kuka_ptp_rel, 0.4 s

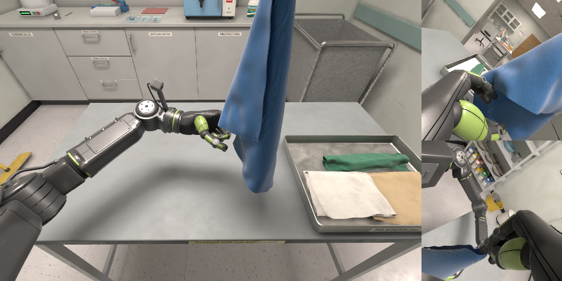R joints 137 12 -91 32 153 -114 -66, 421 -79 1367, 14 8 -99, -43 90 1, 0, tips 15 56 119, 24 47 125, 5 38 120, -10 43 56, -22 42 51. L joints 60 26 -60 78 138 -61 8, 447 -48 1011, -75 -64 -14, -65 76 0, 41, tips 15 -19 124, 23 -74 125, 7 -75 125, -10 -40 66, -22 -39 59. Torso joints 371. Base. Head 0 44. Camera 105 0 1343, 72 0 -70, 0 -100 0

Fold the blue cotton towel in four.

L: PTP_REL {A1 -0.22, A2 -0.07, A3 -0.10, A4 0.49, A5 -0.23, A6 0.48, A7 0.15}
L: GRIP(40.9)
